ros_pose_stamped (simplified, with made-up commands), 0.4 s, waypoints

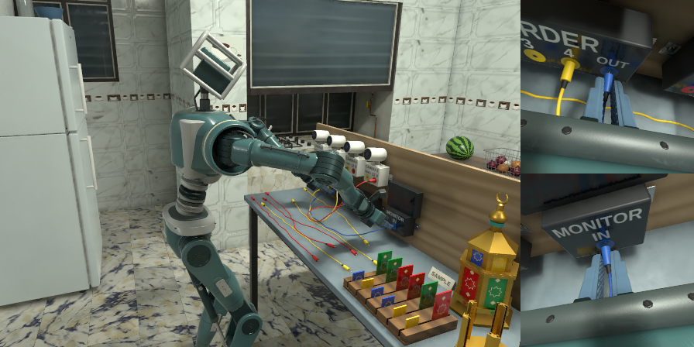R 625 -342 76, 79 -4 -61, -6 -100 -1, 11. L 650 85 76, 79 -4 -61, -6 -100 0, 11. Base. Camera -338 -1305 663, 39 87 -29, 91 -41 0
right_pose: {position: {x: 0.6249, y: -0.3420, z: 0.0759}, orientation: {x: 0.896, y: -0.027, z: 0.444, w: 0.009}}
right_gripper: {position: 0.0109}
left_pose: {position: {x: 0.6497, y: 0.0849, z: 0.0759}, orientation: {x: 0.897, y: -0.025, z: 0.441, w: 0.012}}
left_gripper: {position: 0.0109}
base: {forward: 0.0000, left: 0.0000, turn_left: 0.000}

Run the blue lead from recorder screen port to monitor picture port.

right_pose: {position: {x: 0.6401, y: -0.3439, z: 0.0784}, orientation: {x: 0.892, y: -0.027, z: 0.451, w: 0.011}}
right_gripper: {position: 0.0003}
left_pose: {position: {x: 0.6654, y: 0.0881, z: 0.0779}, orientation: {x: 0.893, y: -0.024, z: 0.449, w: 0.009}}
left_gripper: {position: 0.0000}
base: {forward: 0.0001, left: 0.0000, turn_left: 0.000}
